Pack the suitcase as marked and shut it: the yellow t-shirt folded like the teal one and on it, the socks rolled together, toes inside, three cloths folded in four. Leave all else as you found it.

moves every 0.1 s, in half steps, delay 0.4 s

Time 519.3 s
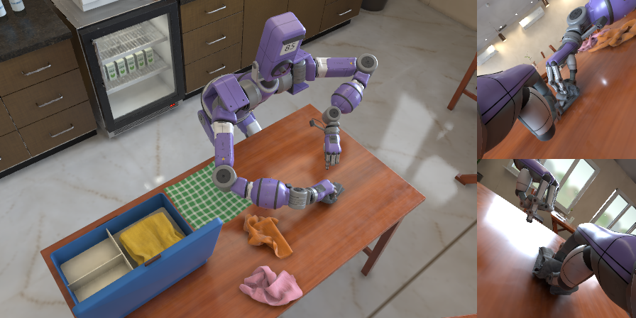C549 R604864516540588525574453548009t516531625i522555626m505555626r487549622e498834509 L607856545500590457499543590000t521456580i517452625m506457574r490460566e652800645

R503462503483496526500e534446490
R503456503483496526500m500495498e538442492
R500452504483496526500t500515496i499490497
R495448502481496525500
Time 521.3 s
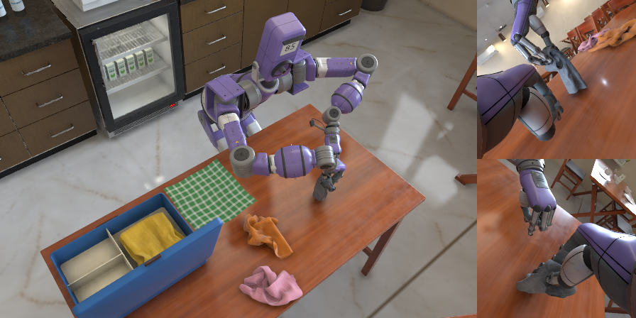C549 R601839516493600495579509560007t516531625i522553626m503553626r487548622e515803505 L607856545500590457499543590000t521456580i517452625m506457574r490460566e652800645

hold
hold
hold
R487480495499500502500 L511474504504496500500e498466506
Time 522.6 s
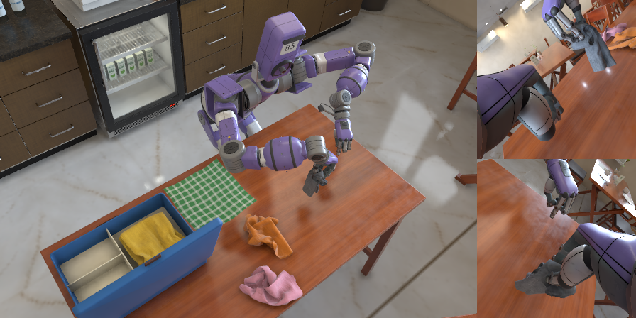C549 R585820510491599492579512560007t516531625i522553626m503553626r487548621e504793504 L618833550504595469489531594000t521456580i517452625m506457574r490460566e649788654

R427484468 L534468512508492501500e500506504
R427488468499498502500 L534470512508494501500e501508503
R424488465 L535474510508494501500
R422490464499500504500 L535478510507494503500
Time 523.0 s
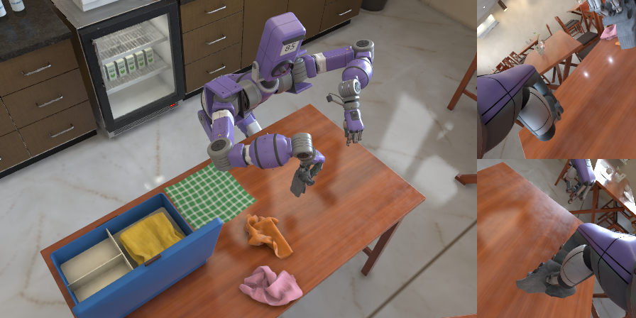C549 R570814504489599491579514560007t516531625i522553626m503553626r487548621e492792504 L626823553504597477482523596000t521456580i517452625m506457574r490460566e649789657

R418490463 L533478509507494503500e500500500
R416492462 L533480509508492501500e502504494
R414494461499500502500 L532486506508492501500e501498492
R416496462 L530492506508494501500
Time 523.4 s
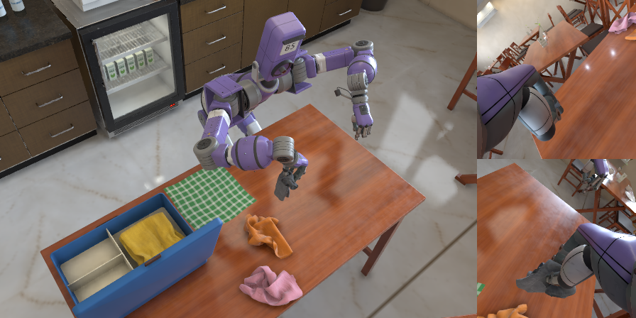C549 R553812496488599490578515560007t516531625i522553626m503553626r487548621e481792506 L633817555503599483477517596000t521456580i517452625m506457574r490460566e649789657

R429498467499500502500 L526494506506496500500
R450500475 L518496503504496500500
R475500488 L510500502
hold
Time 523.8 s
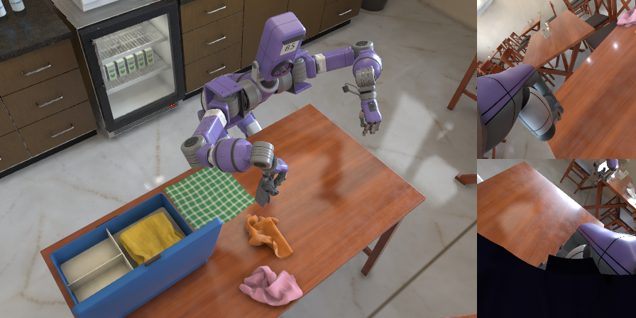C549 R535810488487599490578516560007t516531625i522553626m503553626r487548621e470793509 L640814557503599489472511595000t521456580i517452625m506457574r490460566e649789657

R500500500499500502500
hold
hold
hold
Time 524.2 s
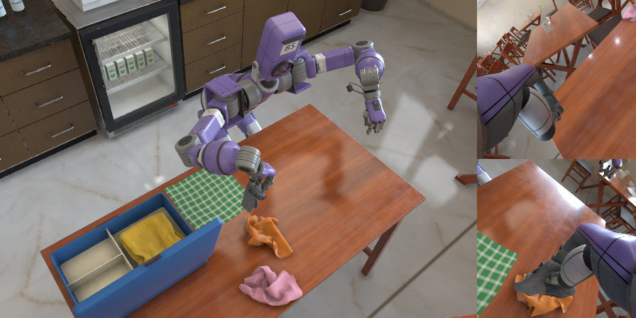C549 R528810484487599490578517560007t516531625i522553626m503553626r487548621e467794510 L643814558503600491470509595000t521456580i517452625m506457574r490460566e649789656

B499498500
B499496500
L498498499 B498494500
B497492500
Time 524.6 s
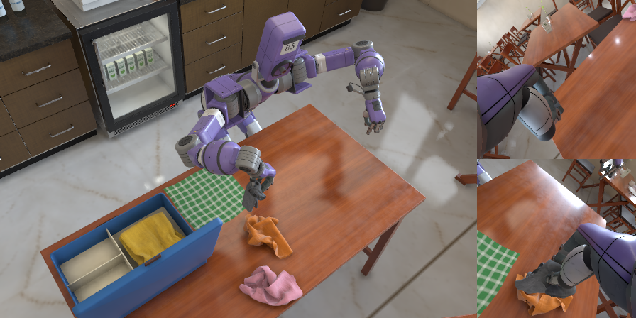C549 R528810484486598489578517560007t516531625i522553626m503553626r487548621e467794510 L643814558503600491470509595000t521456580i517452625m506457574r490460566e649789656

B497490500
B496488500
B495486500
B495484500
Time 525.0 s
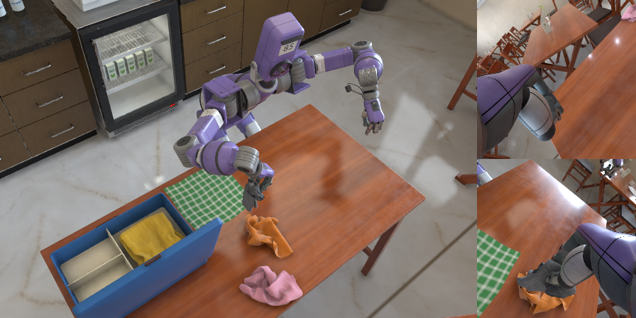C549 R525810484486598489578517560007t516531625i522553626m503553626r487548621e464794509 L641814557503600491470509595000t521456580i517452625m506457574r490460566e646789655

B494482500
B493479500
B493478500
B492476500
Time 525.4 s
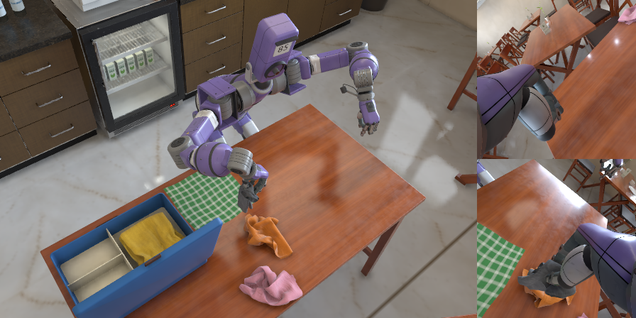C549 R520810482486598489578517560007t516531625i522553626m503553626r487548621e460794507 L635814555503600491470509595000t521456580i517452625m506457574r490460566e642789654

B491474500
B491473500
B491471499
B490470499
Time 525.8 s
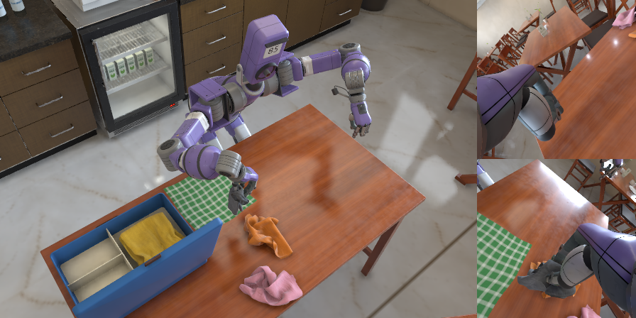C549 R510810478486598489578518560007t516531625i522553626m503553626r487548621e449794503 L625814552503600491470509595000t521456580i517452625m506457574r490460566e631789650

B490468500
B489466500
B489465500
B488465500
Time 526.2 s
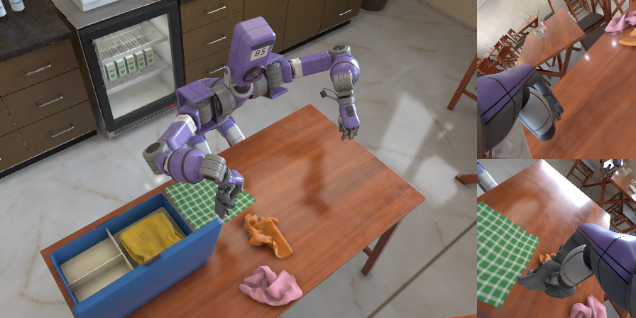C549 R499810474486598489578517560007t516531625i522553626m503553626r487548621e440794500 L614814548503600491470509595000t521456580i517452625m506457574r490460566e622789647

B488464500
B488464500
B488462500
B487461500
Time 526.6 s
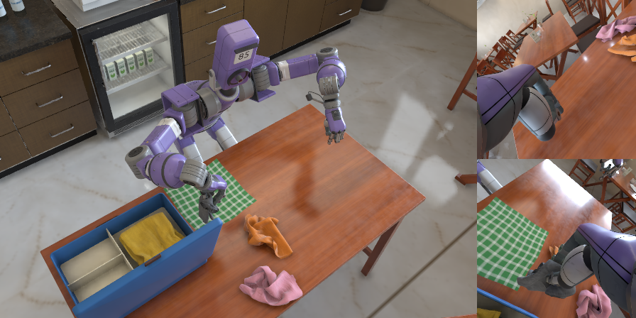C549 R482810469486598489578517560007t516531625i522553626m503553626r487548621e421794494 L597814542503600491470509595000t521456580i517452625m506457574r490460566e603789640

B487461499
B487460499
B487461500
B486460500
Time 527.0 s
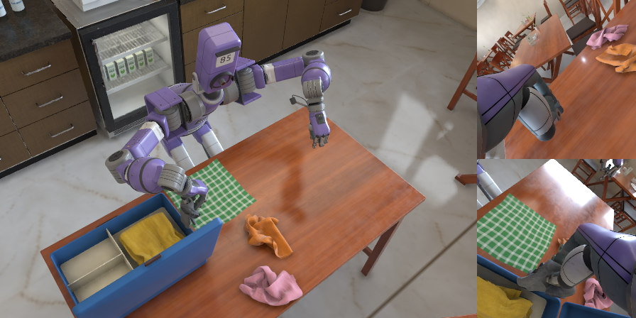C549 R465810463486598489578517560007t516531625i522553626m503553626r487548621e405794488 L581814536503600491470509595000t521456580i517452625m506457574r490460566e587789635

B487459500
B487459500
B487461500
B487462500
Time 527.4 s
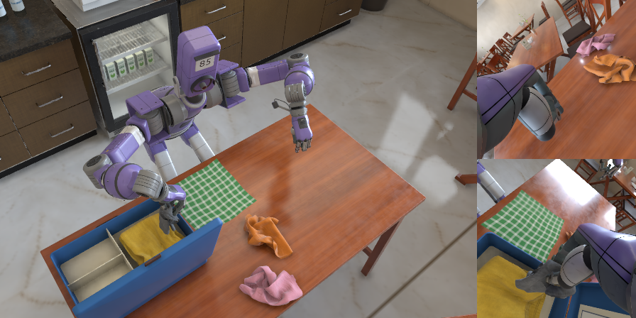C549 R448810457486598489578517560007t516531625i522553626m503553626r487548621e387794482 L563814530503600491470509595000t521456580i517452625m506457574r490460566e569789628

B487461500
B487461500
B488462499
B488463499
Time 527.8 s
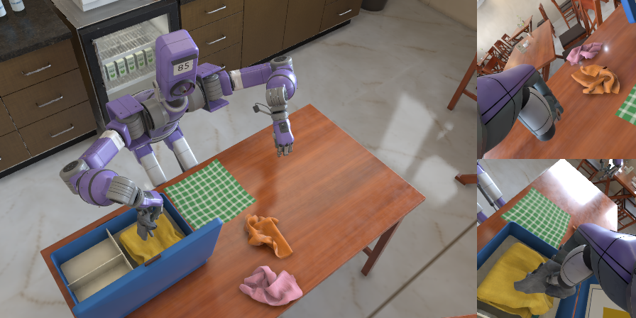C549 R432810452486598489578517560007t516531625i522553626m503553626r487548621e374794478 L548814525503600491470509595000t521456580i517452625m506457574r490460566e556789624

B488464500
B488465500
B489465500
B489467500
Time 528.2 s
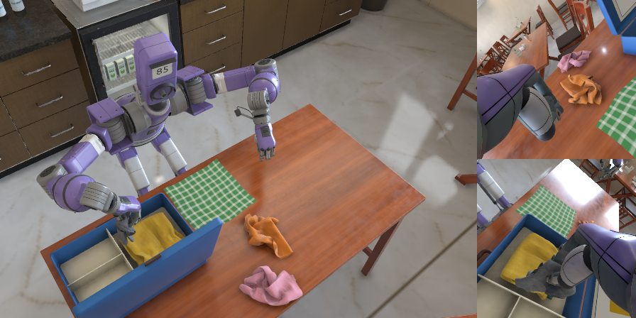C549 R413810445486598489578517560007t516531625i522553626m503553626r487548621e352794471 L529814518503600491471509595000t521456580i517452625m506457574r490460566e535789616

B490469500
B490470500
B491471500
B491472500
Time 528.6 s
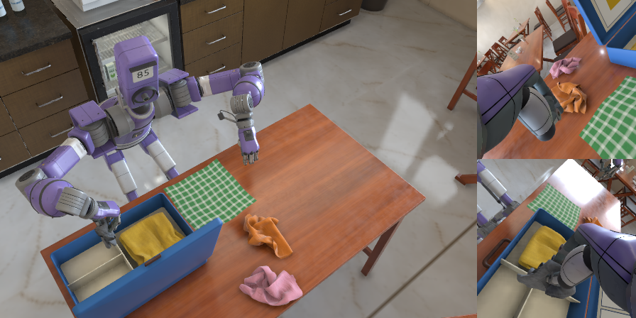C549 R398810440486598489578517560007t516531625i522553626m503553626r487548621e337794465 L513814513503600491471509595000t521456580i517452625m506457574r490460566e520789611

B491475500
B492477500
B493479500
B494480500
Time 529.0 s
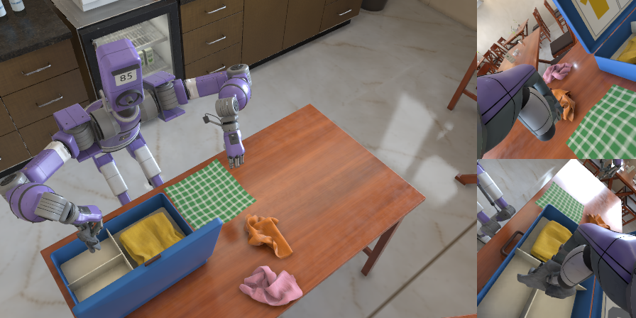C549 R385810435486598489578517560007t516531625i522553626m503553626r487548621e325794461 L501814508503600491471509595000t521456580i517452625m506457574r490460566e507789607

B494482500
B494484499
Rt500517495 B495486499
B496488500
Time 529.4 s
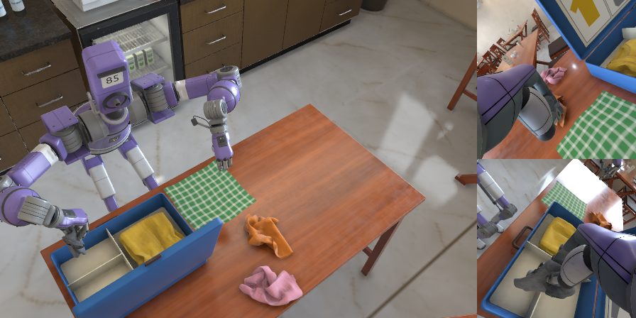C549 R376810432486598489578517560007t516531625i522553626m503553626r487548621e315794458 L491814505503600491471509595000t521456580i517452625m506457574r490460566e498789604

B497490501
B498492500
B499494500
B499497500
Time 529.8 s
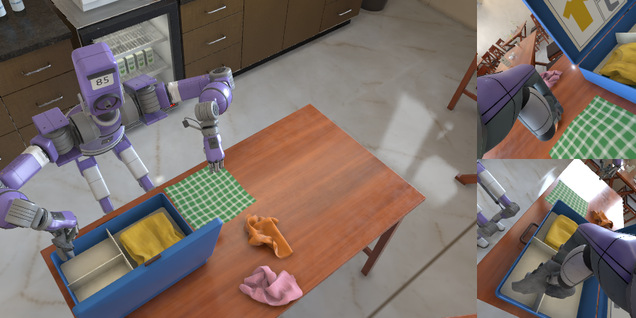C549 R369810430486598489578517559007t516531625i522553626m503553626r487548621e310794456 L485814503503600491471509595000t521456580i517452625m506457574r490460566e492789602

hold
hold
hold
hold
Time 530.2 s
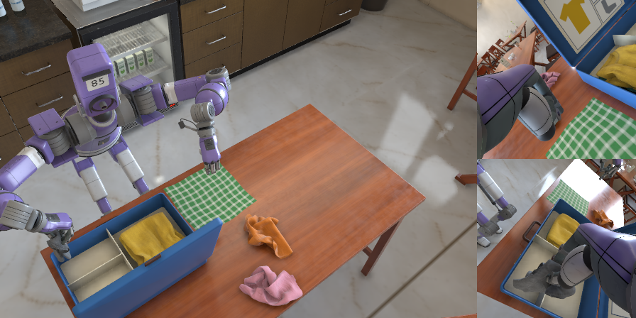C549 R366810429486598489578517560007t516531625i522553626m503553626r487548621e306794455 L482814502503600491471509595000t521456580i517452625m506457574r490460566e489789600

hold
hold
hold
hold
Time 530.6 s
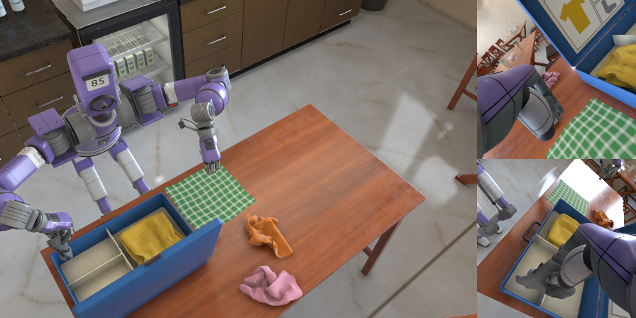C549 R367810429486598489578517560007t516531625i522553626m503553626r487548621e306794455 L482814502503600491471509595000t521456580i517452625m506457574r490460566e489789600

hold
hold
hold
R510510508501500498500
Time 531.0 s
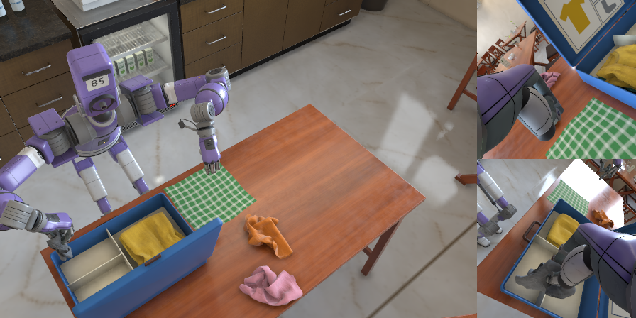C549 R367810429486598489578517560007t516531625i522553626m503553626r487548621e306794455 L482814502503600491471509595000t521456580i517452625m506457574r490460566e489789600

R519522516503500497500
R523534522504500495500
R524544525505500493500
R520548521506500491500
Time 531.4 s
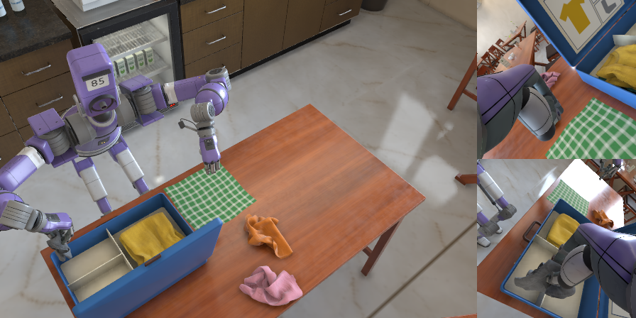C549 R367811430487599490579517559007t516531625i522553626m503553626r487548621e306794455 L482814502503600491471509595000t521456580i517452625m506457574r490460566e489789600

R516550515505500493500
R511556511504498495500
R508556507
R505548504501500496500
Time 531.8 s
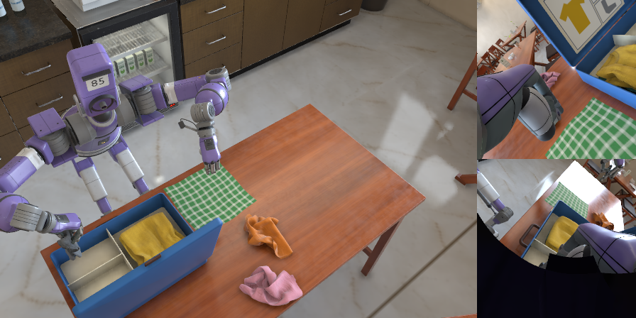C549 R372818434490599493579512560007t516531625i522553626m503553626r487548621e304797455 L482814502503600491471509595000t521456580i517452625m506457574r490460566e489789600

R501534503
R499518502
R500506500
hold
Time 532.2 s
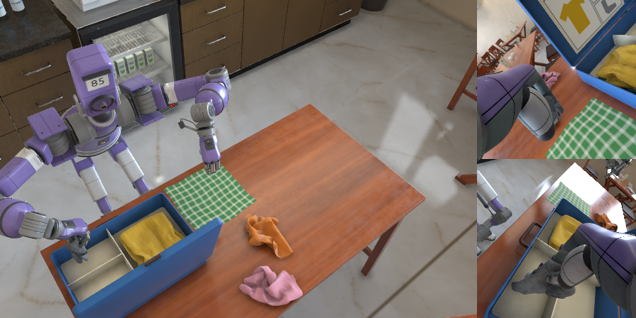C549 R375831437494600495579508561007t516531625i522553626m503553626r487548621e301803457 L482814502503600491471509595000t521456580i517452625m506457574r490460566e489789600

hold
hold
hold
hold
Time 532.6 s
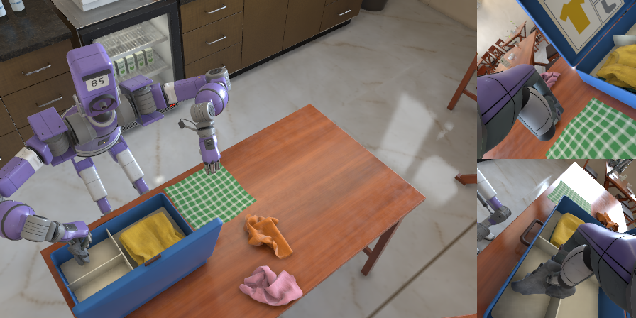C549 R374834437494600495579508561007t516531625i522553626m503553626r487548621e300804457 L482814502503600491471509595000t521456580i517452625m506457574r490460566e489789600

hold
hold
hold
hold
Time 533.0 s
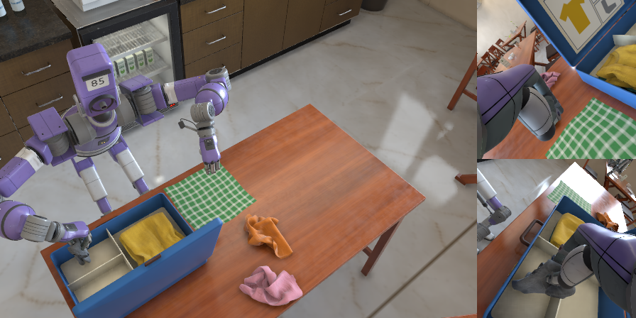C549 R374834437494600495579507561007t516531625i522553626m503553626r487548621e300804457 L482814502503600491471509595000t521456580i517452625m506457574r490460566e489789600

hold
hold
hold
R507506503
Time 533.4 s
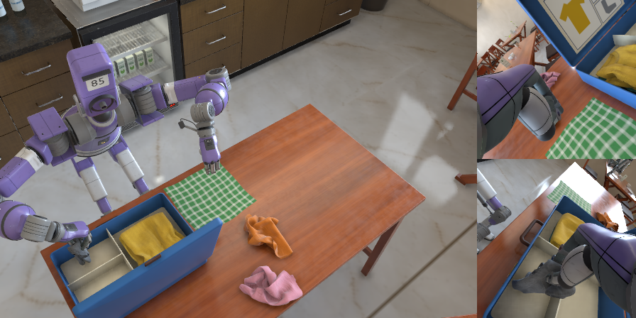C549 R375834437494600495579507561007t516531625i522553626m503553626r487548621e300804457 L482814502503600491471509595000t521456580i517452625m506457574r490460566e489789600

R515514506
R516518504
R508522501e500500500
R498522495
R486520488499500502500
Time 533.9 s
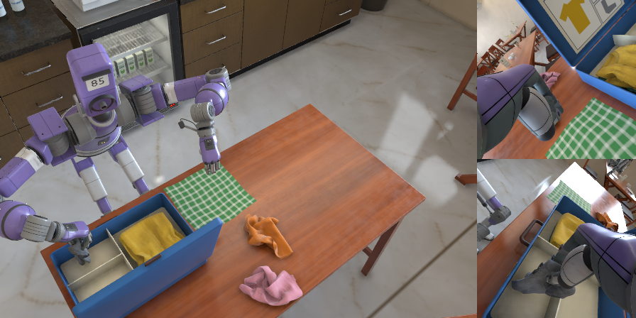C549 R376834437494600495579507561007t516531625i522553626m503553626r487548621e301804457 L482814502503600491471509595000t521456580i517452625m506457574r490460566e489789600

R480520485499500504500
R480518485496500505500
R479516483496500505500
R479512483495500507500
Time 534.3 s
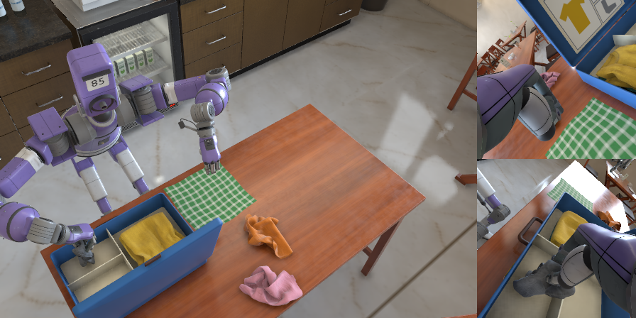C549 R376839437494600495579508561007t516531625i522553626m503553626r487548621e300804457 L482814502503600491471509595000t521456580i517452625m506457574r490460566e489789600

R478514485495500507500
R478514485495500507500
R480516485491500511500
R482520486487500516500
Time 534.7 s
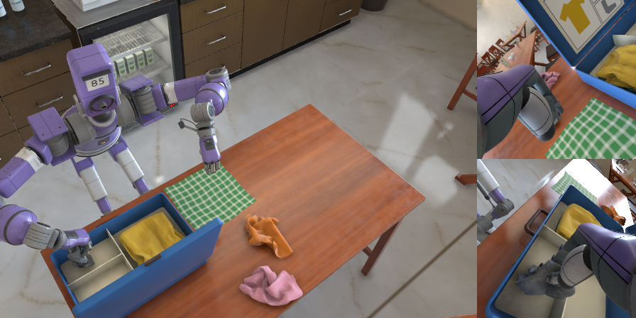C549 R372842434491599493579511560007t516531625i522553626m503553626r487548621e299805457 L482814502503600491471509595000t521456580i517452625m506457574r490460566e489789600

R486522488484500519500
R489524491483500521500
R495524496481500525500
R502522501481500527500
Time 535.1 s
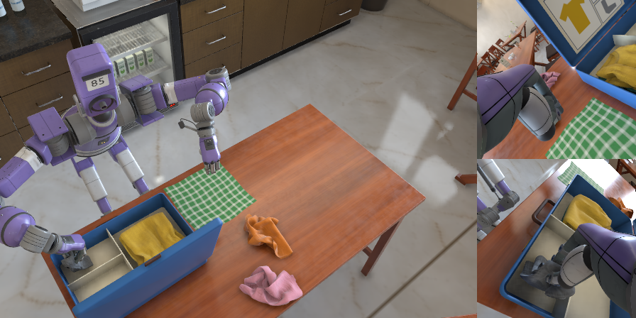C549 R367846430483598487578521559007t516531625i522553626m503553626r487548621e298805458 L482814502503600491471509595000t521456580i517452625m506457574r490460566e489789600

R503520503481500527500
R503520503481500525500e524496488
R506518502479500526500
R506516502479500526500
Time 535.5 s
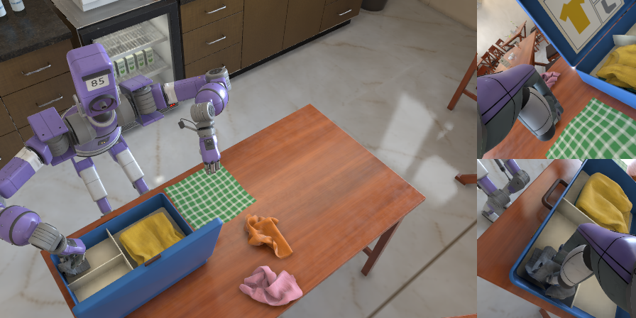C549 R364851427467591474572542555007t516531625i522553626m503552626r487547621e301806456 L482814502503600491471509595000t521456580i517452625m506457574r490460566e489789600

R505516504481500527500
R507516505481500525500
R507514505483500521500
R505510504490500515500
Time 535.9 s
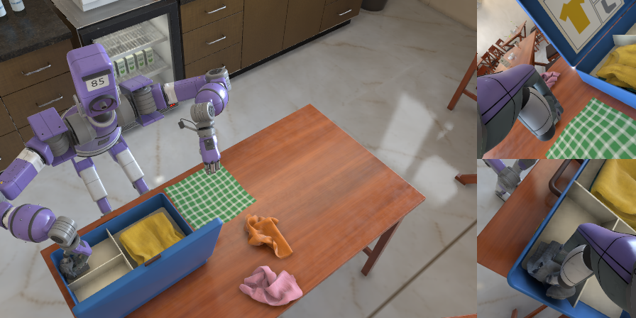C549 R365855428450577461562563547007t516531625i522552626m503552626r487547621e307806454 L482814502503600491471509595000t521456580i517452625m506457574r490460566e489789600

R501504503494500509500
hold
R500500500
hold
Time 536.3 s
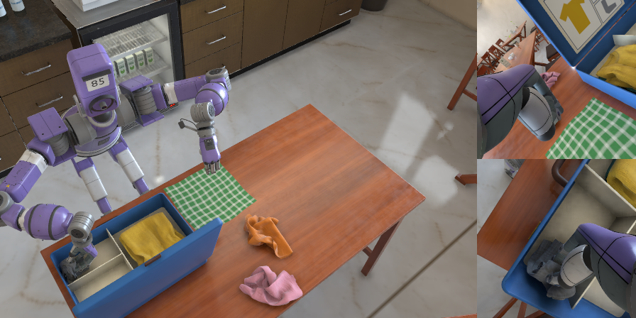C549 R365858428438562452550578537007t516531625i522552626m503552626r487547621e314807451 L482814502503600491471509595000t521456580i517452625m506457574r490460566e489789600

hold
hold
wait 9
R502500501508500490500
R503500503517500479500
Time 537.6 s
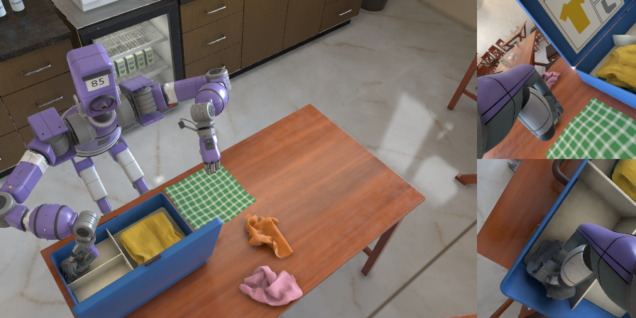C549 R365858428437560451548580536007t516531625i522552626m503552626r487547621e314807451 L482814502503600491471509595000t521456580i517452625m506457574r490460566e489789600

R505502504519500473500
R507504505519500475500
R506502502510500485500
hold
hold
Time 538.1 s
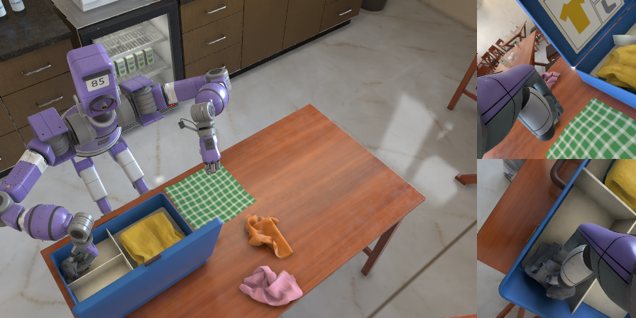C549 R366858429445572458557569544007t516531625i522552626m503552626r487547621e310807453 L482814502503600491471509595000t521456580i517452625m506457574r490460566e489789600

hold
R500500500505500493500t500516495i498491497m501496498
R498498499512500487500t500507497i499500499m500504499r499509502
R499498502513500484500t499494499i499514501m500515500r499522501
R501498503514500482500t500487499i500521500m500518500r500528501
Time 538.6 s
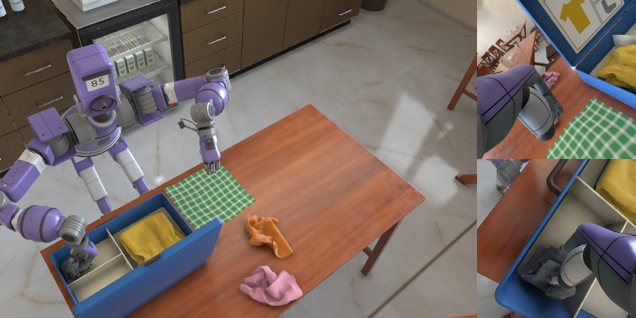C549 R367859430450577461562563547007t516531625i522552626m503552626r487547621e308808453 L482814502503600491471509595000t521456580i517452625m506457574r490460566e489789600

R504498501514500482500t500485499i500523497m501515499r501518499
R504500501514500482500t500489500i500514498m500512500r501509499e484492507
R503500503514500482500t500496500m500507500r500504499
R503498503514500482500
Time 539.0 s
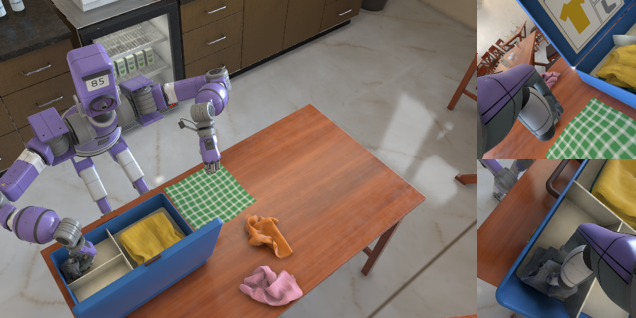C549 R367859430456583467566555551011t515530625i521555627m504557625r487556623e306808454 L482814502503600491471509595000t521456580i517452625m506457574r490460566e489789600

R503500503513500484500t500501500
R504500501510500485500
R502498501510500485500
R503498503512500486500
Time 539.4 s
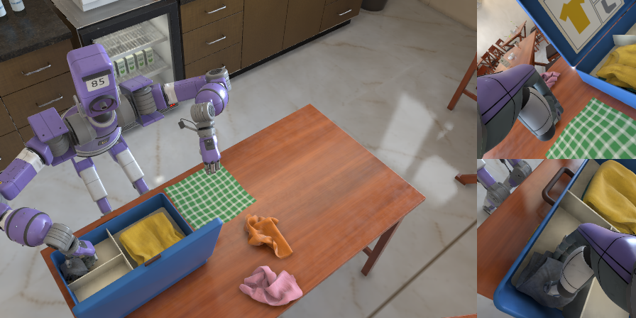C549 R369859431470593477574538556045t515516624i521577625m504576625r487576622e301807457 L482814502503600491471509595000t521456580i517452625m506457574r490460566e489789600

R503498503512500486500
R504498501510500485500
R502498501510500485500
R500496500513500484500
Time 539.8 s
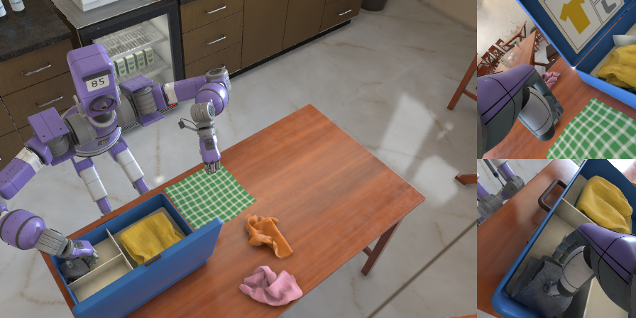C549 R370859432481597485577524559045t515517624i521577625m504576625r487577622e299808458 L482814502503600491471509595000t521456580i517452625m506457574r490460566e489789600

R500496500513500484500
R498496499510500485500
R498498499506500491500
hold
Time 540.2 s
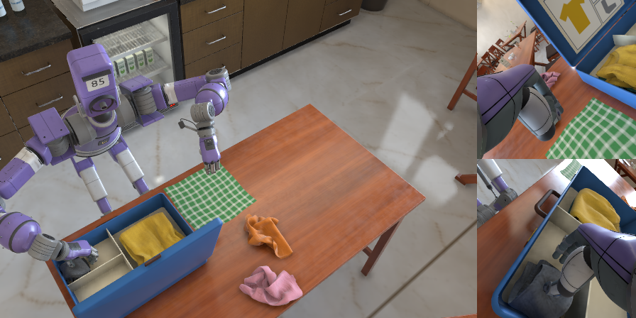C549 R371858432493600494579509561045t515517624i521577625m504576625r487577622e297809459 L482814502503600491471509595000t521456580i517452625m506457574r490460566e489789600

hold
R500498500
R500496500
R500490500499500502500
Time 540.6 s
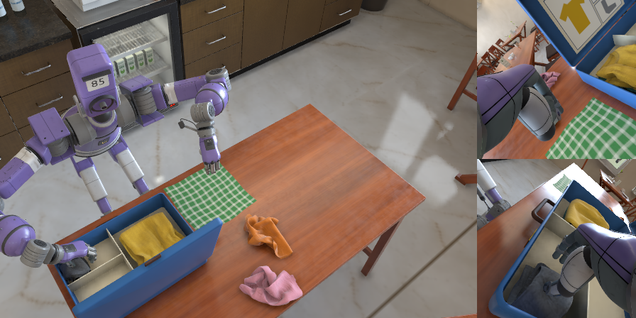C549 R371858433501600501579499561045t515517624i521577625m504576625r487577622e296810460 L482814502503600491471509595000t521456580i517452625m506457574r490460566e489789600

R502484501499500504500
R504478501495500507500
R506472502491500511500
R507464503488500514500
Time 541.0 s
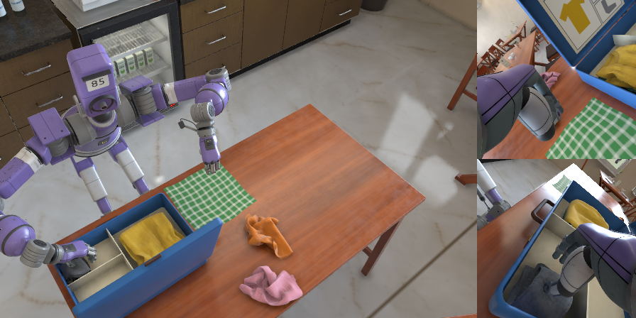C549 R371857433501600500579499561045t515517624i521577625m504576625r487577622e296809459 L482814502503600491471509595000t521456580i517452625m506457574r490460566e489789600

R510458506487500516500
R512452507485500520500
R512448507485500522500
R511454509486500518500
